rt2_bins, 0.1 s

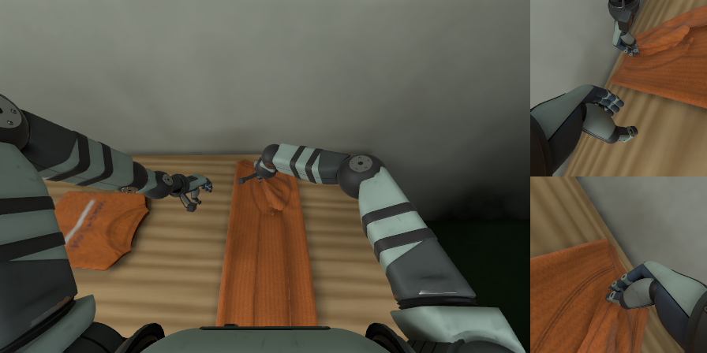R 609 22 61, -1 -1 -100, 99 17 -1, 0, tips 13 31 105, 18 42 106, 3 43 107, -11 39 103. L 491 210 120, -1 -1 -100, -91 42 0, 40, tips 13 -13 104, 18 -66 105, 3 -66 105, -10 -66 102. Base. Head 0 52. Camera 131 1 688, 61 0 -79, 0 -100 0

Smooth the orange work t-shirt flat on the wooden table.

0 128 129 124 128 128 128 255 128 128 128 128 128 128 128 128 128 128 128 128 128 128 128 128 128 128 127 128 128 128 128 128 128 128 128 128 128 128 128 128 128 128 128 128
